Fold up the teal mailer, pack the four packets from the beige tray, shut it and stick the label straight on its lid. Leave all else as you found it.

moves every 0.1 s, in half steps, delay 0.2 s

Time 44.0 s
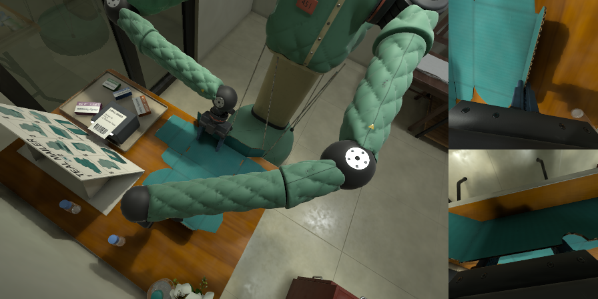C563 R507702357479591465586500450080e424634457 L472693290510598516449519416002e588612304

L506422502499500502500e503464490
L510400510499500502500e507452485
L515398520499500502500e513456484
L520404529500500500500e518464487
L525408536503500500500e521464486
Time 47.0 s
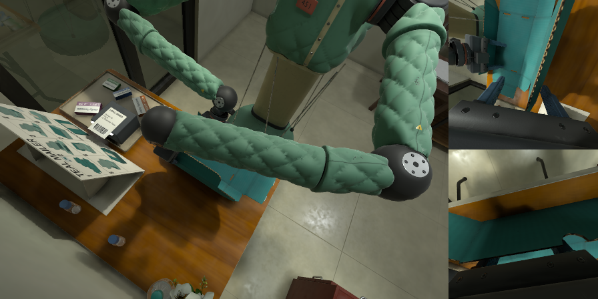C563 R507702357479591464586500449080e424634457 L486659329514596522450526418075e603597295

L463508511498412468500e442504528
L466504501495412465500e447504527
L468508495493412464500e446506529
L469510491493410461500e449504528
L473512486491412460500
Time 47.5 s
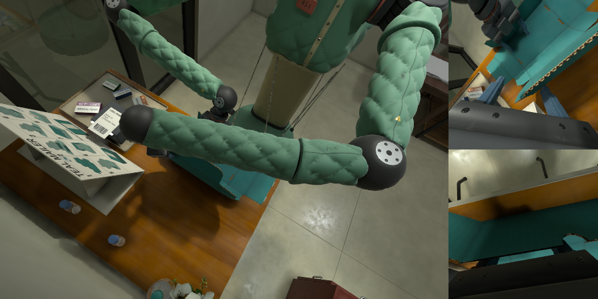C563 R507702357479591464586500449080e424634457 L476660334520593531512529405075e591597300

L475516480488414457500
L480518476488416454500
L493520474490422456460e460512527
L532524454497452469460e500514503
L569530437507484485460e537528483
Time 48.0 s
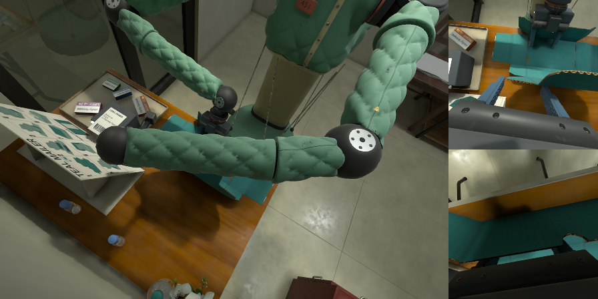C563 R507702357479591464586500449080e424634457 L469664330525588541579506438075e580598307

L581556442514506499460e541552481
L569576456517516504469e528562494
L557594471518522507500e511570506
L543594481518524509500e499568514
L529594495512516507500
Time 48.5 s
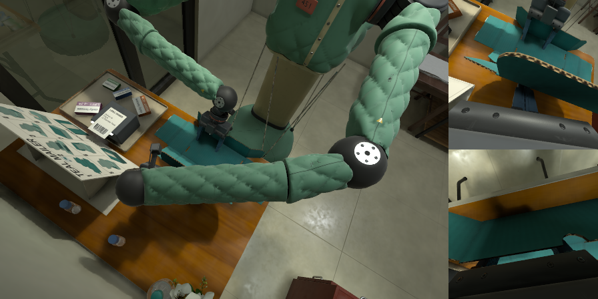C563 R507702357479591464586500449080e424634457 L483678316531580552590492458000e589606303

L518584509506506502500
L523554532501500498500
R503498500500500500500 L504496501500500500514
R503496500 L504502501500500500505
R501498498
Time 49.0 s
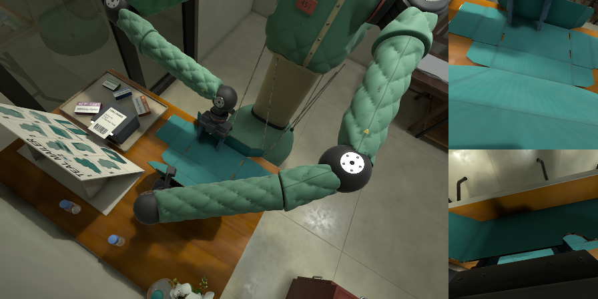C563 R507702357479591465587500450080e424633457 L488696314533576556585501448000e591617304

hold
hold
hold
L502498501
hold
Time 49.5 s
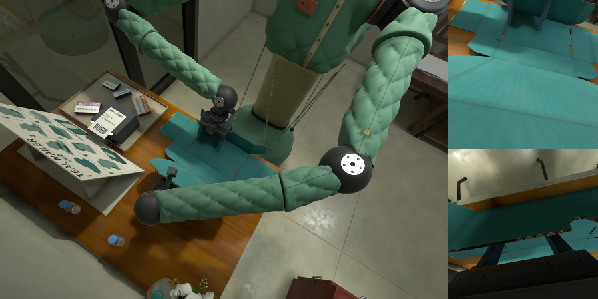C563 R507702357479591465587500450080e424634457 L489696314533576556585501448000e591617304

hold
hold
hold
L496478492
L491460482
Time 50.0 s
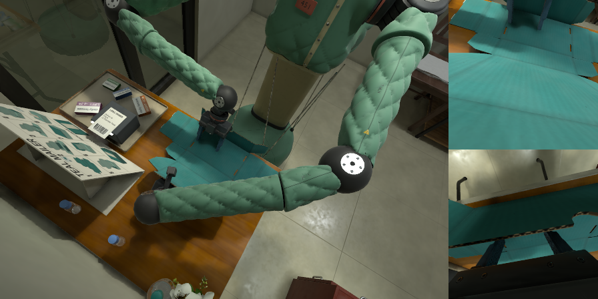C563 R507702357479591464587500450080e424634457 L488696314533576556585501448000e591617304

L488450477
L489452478
L489452478
R503496503 L489458481e466482516
R508488509500502500500 L493470489
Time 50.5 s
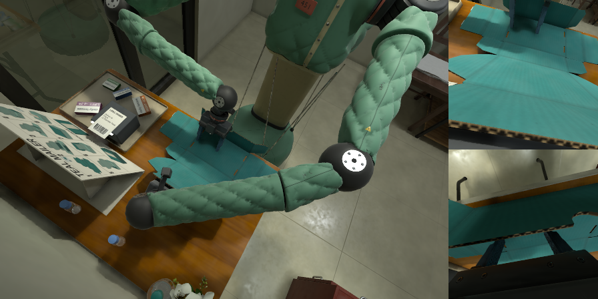C563 R507702357479591464587500450080e424634457 L485687309533576556586501448000e589613304

R516478518500504500500
R523484529500506500500 L504498501
R528496533500506500500
R520508524
R510512510e503502497
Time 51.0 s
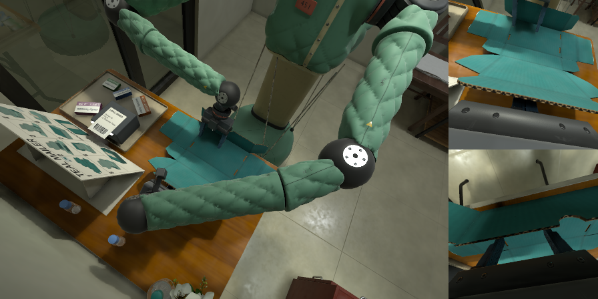C563 R510699361479591465585500448080e424634457 L484681306533576556585501448000e587609305

R503514503e503500497
R501512498
R502514501
R502516501
R502518501
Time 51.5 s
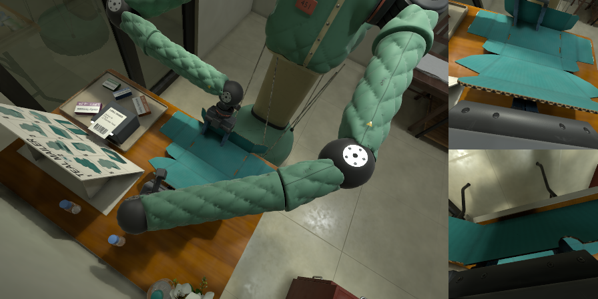C563 R512702364478591465585500447080e425636458 L484681306533576556585501448000e586609305

hold
hold
hold
L476496517492494491500
L449496531483488483500
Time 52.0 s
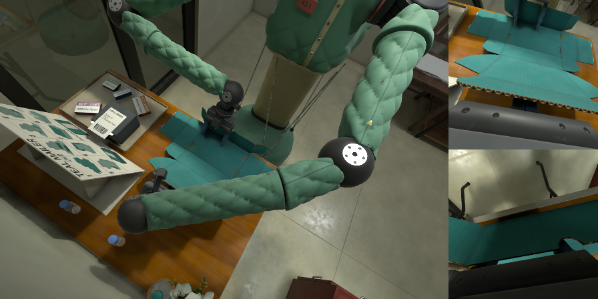C563 R512702364478591465585500447080e425636458 L484682306533576556585501448000e586610305

L436498541479486481500
L446504536479486481500
L471524533487490487500
L495546529494496495500e464528535
L511564524e481536523
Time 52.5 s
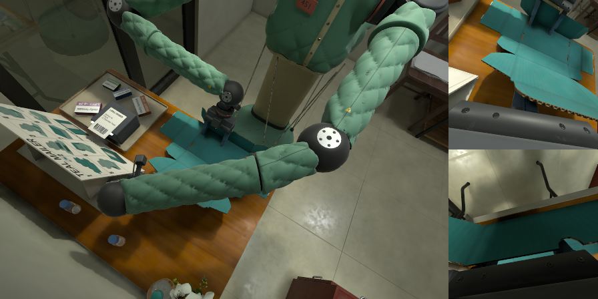C563 R512702364478591465585500447080e425636458 L472682313538578549589483458000e571609315

L517568529
L526554534
L532536544
L537520556
L537504556e529510483
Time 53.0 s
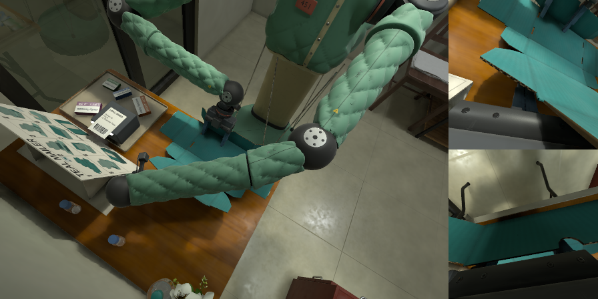C563 R512702364478591465585500447080e425637457 L473697320540578548589479460000e571616316

L525498539e512502492
hold
hold
hold
hold
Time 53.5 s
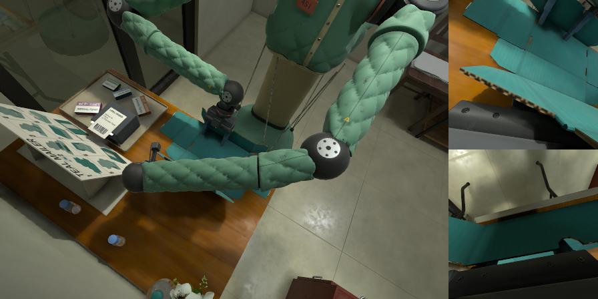C563 R512702364478591465585500447080e425636458 L479700330540579547589479459000e578617312

L479488465500498500500
L457474429
L452450423500498500500
L460428429499500502500e435468545
L475408439498508512500e463452517
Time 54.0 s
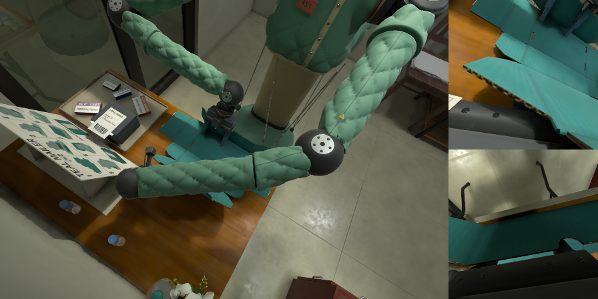C563 R512702364478591465585500447080e425636458 L475698324540578548589479460000e573617315

L486400447499518520500e488446498
L498406455503524525500e503452487
L501410457506528528500e508456486
L505434468511534527500
L507462482516538525500
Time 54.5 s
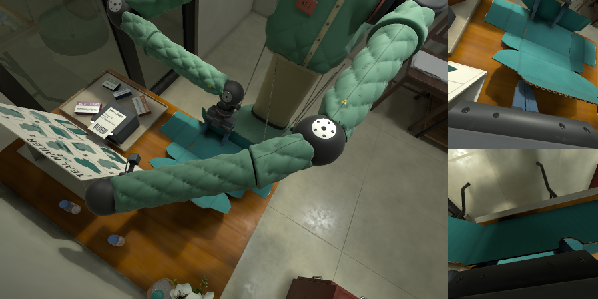C563 R512702364478591465585500447080e425637457 L468679309536582545587488453000e570603315

L507474488520540523500
L510474485520542523500
L511474486520542524500
L514476486520542524500
L513474484522542523500e483502515
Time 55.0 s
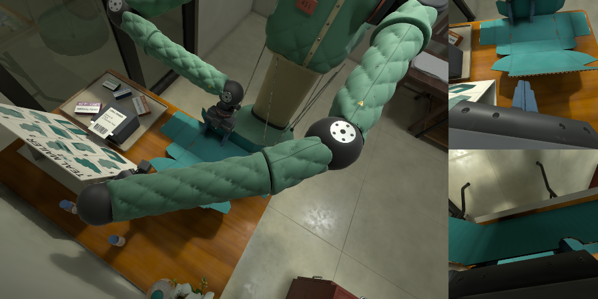C563 R512702364478591465585500447080e425637458 L469665302530584546563519424000e574599311

L513476484521540522500e480498515
L513476490520542524500
L516480493521542525540
L516484500524540524540
L516490503525540523540
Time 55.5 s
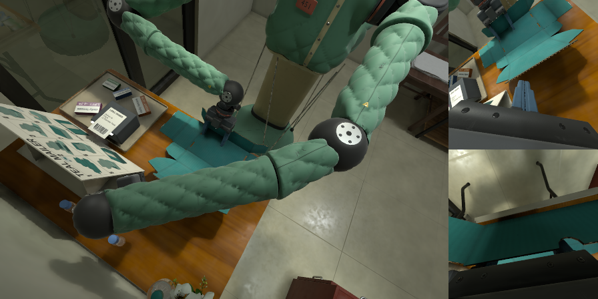C563 R512702364478591465585500447080e425637458 L472659297531581549523544413000e576598310

L515492507524540522532
L517494508524540522500e483510515
L517494511524540524500e485494509
L517492508524536522500e486492511
L513494506514524514500e480506512
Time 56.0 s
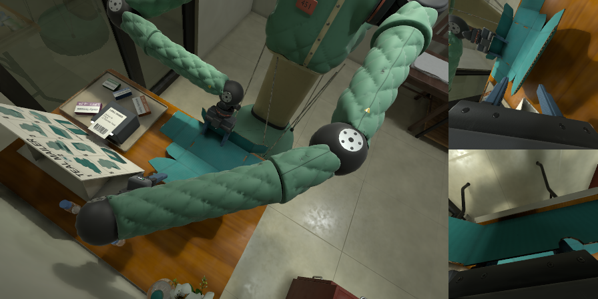C563 R512702364478591465585500447080e425636458 L475657298533577555480563425060e577601309

Le479510514
hold
hold
hold
hold
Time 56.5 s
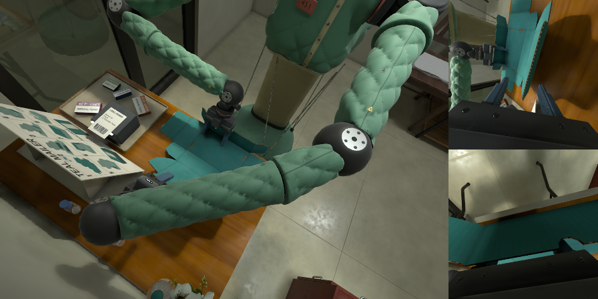C563 R512702364478591465585500447080e425637458 L477656299535574557461567437060e578600308

hold
L503496503
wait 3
L503518500507500495500e459514531
L503540500515502491500e434506550
L505546507515502491500e437496549
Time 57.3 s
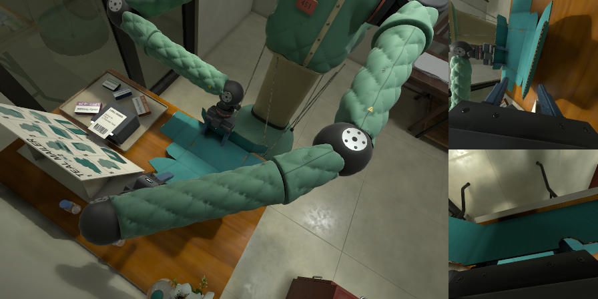C563 R512702364478591465585500447080e425637458 L477656299535574557461567437060e578600308

L513540518e470502522
L525540533e508518496
L531544538e522528489
L529542541e519526492
L527544543
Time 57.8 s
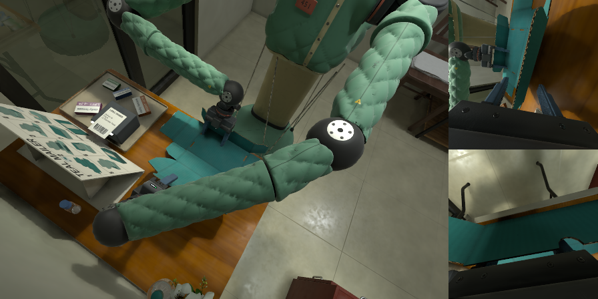C563 R512702364478591465585500447080e425637457 L480669304539567563464574443060e575599310

L524534534500500500470
L513518518
L503504503500500500460
L498500493500500500461
L496504489500500500470
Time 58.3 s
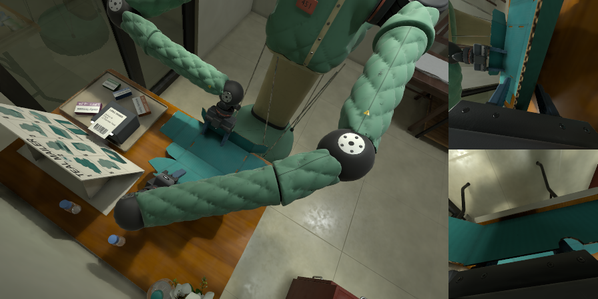C563 R512702364478591465585500447080e425636458 L485677312540567562464574443041e582603306

L496504489
L498504493
hold
L503496497
hold
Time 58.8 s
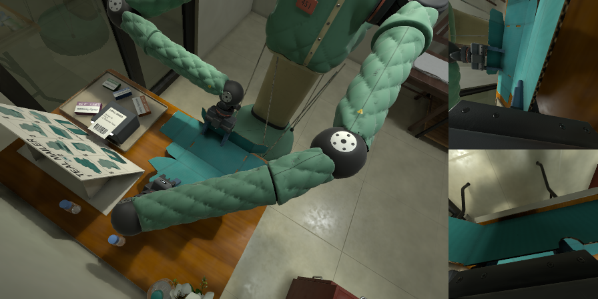C563 R512702364478591465585500447080e425636458 L483679309540567563464574443002e579605308

hold
L509476508489500507500
L515454520480498512500e536448468
L525440530475500516500
L527438540473500517500
L534440548473500517500
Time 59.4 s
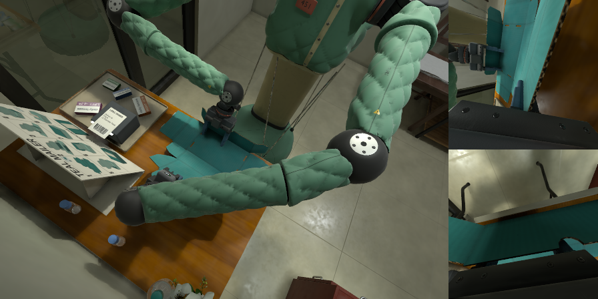C563 R512702364478591465585500447080e425636458 L485674312535575556460566436002e585599304

Re503508503 L537444556475500516500e553434476
L541452561476500517500e543438481
L544460566477500515500e543442485
L543472568480500512500
L544484566485500509500
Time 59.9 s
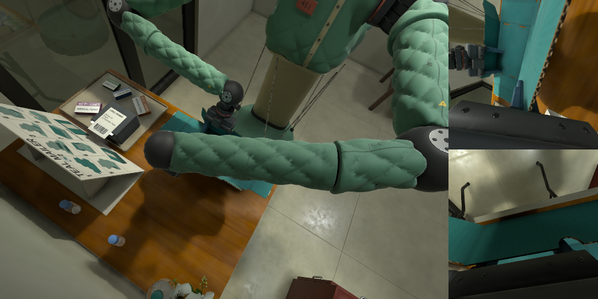C563 R512702364478591465585500447080e425637458 L494662326520593532451538421003e603578294

L541498561491502505500
L536510554497500500500
L530522545e498516499
L524532534507500495500e493526499
L518540525511500493500e490536500
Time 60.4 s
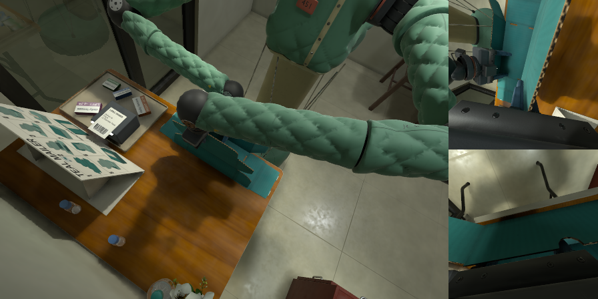C563 R512702364478591465585500447080e425637458 L503659340512598519449522417003e611568292

L512544517512500492500e487546500
L507546508515500491500
L505548504516500490500
L505556504516500490500
L505556504512500492500
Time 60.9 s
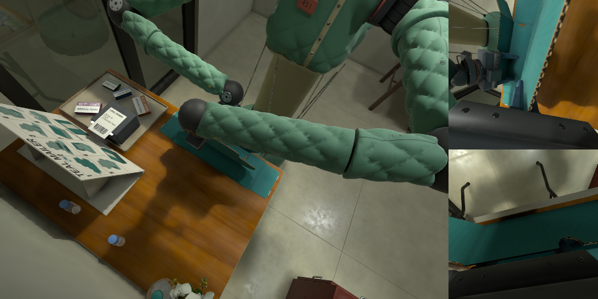C563 R512702364478591465585500447080e425637458 L506667344518594529450534420002e610575292

L505552507508500493500
L508548509
L510540510501500498500
L505520507
L503508503501500498500e493506502
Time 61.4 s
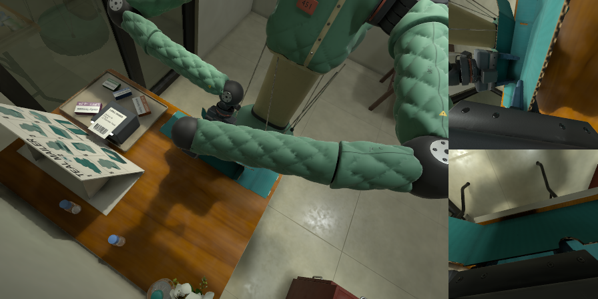C563 R512702364478591465585500447080e425637458 L505672343523590537452544424002e608584292

L500494497504500498500
L493480487507500495500
L488468477507500495500
L483466471507500495500
L481470467507500495500e481502508
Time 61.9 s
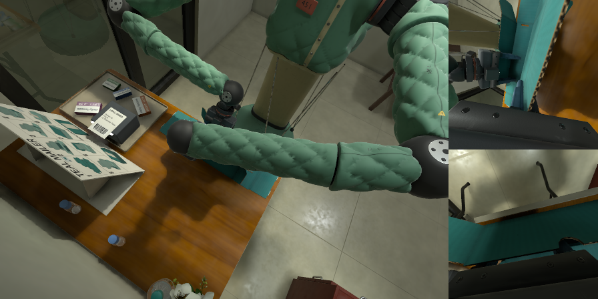C563 R512702364478591465585500447080e425637458 L503669341526587541454549426002e608584293

L477476461507500495500e471508510
L474482459507500495500e470510512
L476488460507500495500e466514514
L479492462504500498540e467512512
L488492477501500498540e478514511
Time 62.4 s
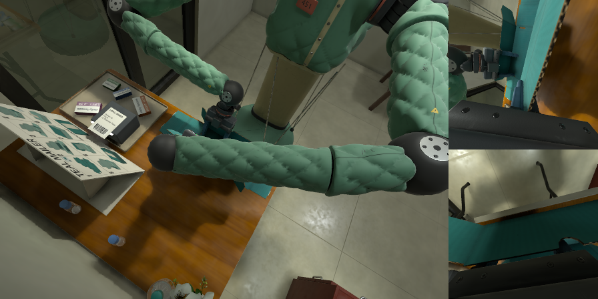C563 R512702364478591465585500447080e425636458 L497663331529583547456556430002e603584294

L498492493500500500540e485508506
L505492504500500500540
L508490506500500500539
L506492505
hold
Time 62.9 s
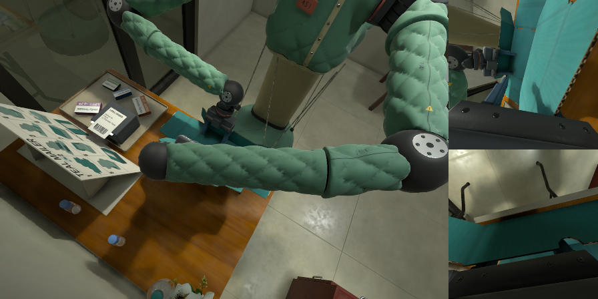C563 R512702364478591465585500447080e425636458 L495661327530582548456557430070e601584295

hold
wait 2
L485474467
L466452434e463494517
L464442420e459488519
L480448422497496500500e469486513
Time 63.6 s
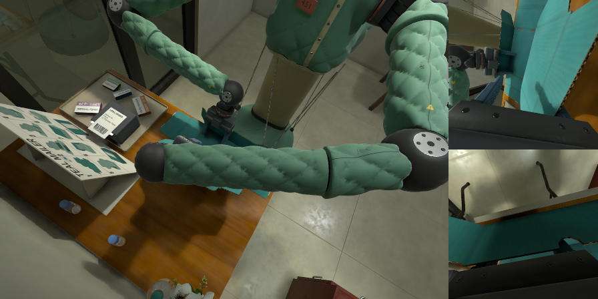C563 R512702364478591465585500447080e425637458 L492657323530582548456557431080e600583295

L514458429488482506500e520476491
L547470435477466510500e575466471
L575476439471456510500e610458463
L587486447470454512500e623460466
L590492452470454512500e624458474
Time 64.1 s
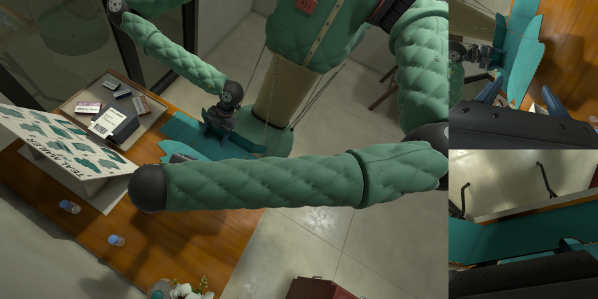C563 R512702364478591465585500447080e425637458 L493647305522587545464550421080e605574294

L590498455473452511460e622468480
L582512466483454515460e618492484
L578526473491452521460e625510488
L576538479497450526500e627528492
L575544483500450528500e625534498
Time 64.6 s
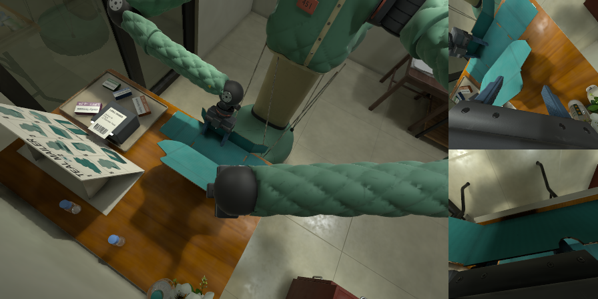C563 R512702364478591465585500447080e425636458 L515647293496597526499526403080e640564287

L573546487501452527460e623538504
L573548487499452527460e618536510
L570550490499452527473
L564548490501452527500
L554560500503454528500
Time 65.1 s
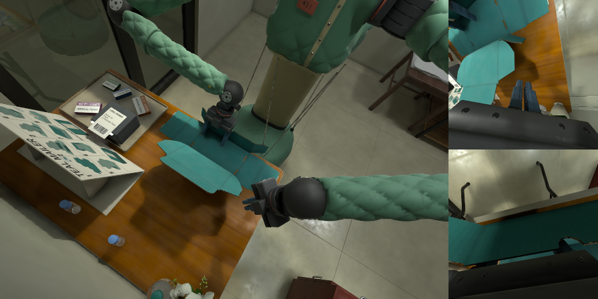C563 R512702364478591465585500447080e425636458 L535659288463592514537528411006e676570288

L537572512506460528500
Re504506498 L513582528509468528500e531572507
L496590540511472527500e512588504
L488588544513476526500e497590503
L487584541511480524500e499596507
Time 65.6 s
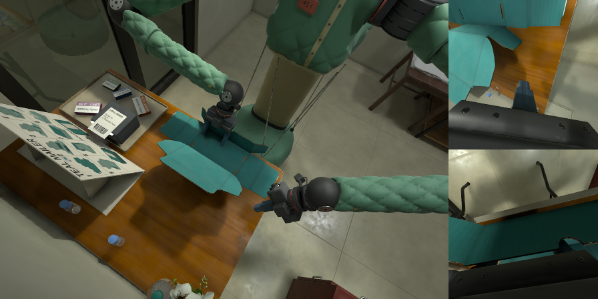C563 R512702364478591465585500447080e425636459 L546679290437577498559546434000e696584292

L491558531507488516500e498570506
L496524515502494507500e493536502
hold
hold
hold
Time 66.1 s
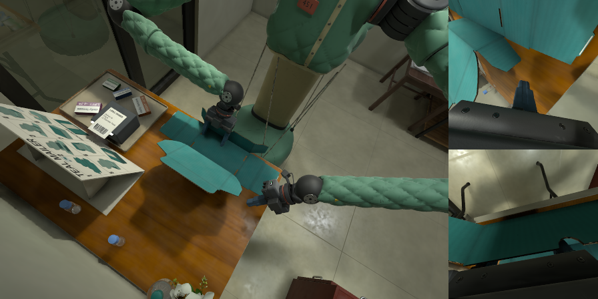C563 R512702364478591465585500447080e425636458 L544694297427568494559559445000e698602294

hold
hold
L496500502
hold
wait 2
L472506503512506502500
